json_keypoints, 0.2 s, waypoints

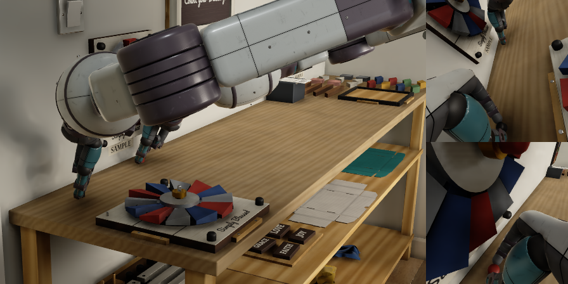R 885 96 21, 43 20 -88, 48 -88 3, 7, tips 22 37 153, 24 74 155, 9 54 85. L 754 396 36, 17 13 -98, -71 70 -3, 3, tips 21 -39 153, 25 -72 155, 8 -54 87. Base. Camera -402 1255 531, 65 -72 -27, -74 -67 2
{"right": {"points": [833.1, 71.9, 126.3, 878.2, 108.3, 20.4, 891.1, 84.6, 21.2], "thumb": [22.3, 36.6, 152.9], "index": [24.2, 73.8, 154.6], "middle": [9.0, 54.1, 85.5]}, "left": {"points": [733.1, 380.9, 153.5, 745.8, 404.4, 36.0, 762.2, 388.1, 36.8], "thumb": [21.1, -39.5, 153.1], "index": [24.6, -72.1, 154.9], "middle": [8.4, -53.9, 86.6]}, "base": [0.0, 0.0, 0.000]}

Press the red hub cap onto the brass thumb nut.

{"right": {"points": [832.9, 71.7, 124.5, 879.8, 104.5, 18.5, 889.4, 87.0, 19.2], "thumb": [21.4, 40.0, 152.2], "index": [24.8, 70.0, 153.5], "middle": [8.9, 54.0, 86.1]}, "left": {"points": [698.6, 394.2, 172.2, 712.2, 416.6, 54.6, 726.4, 402.6, 55.3], "thumb": [21.8, -43.5, 152.1], "index": [25.0, -68.9, 154.4], "middle": [8.4, -54.9, 85.7]}}
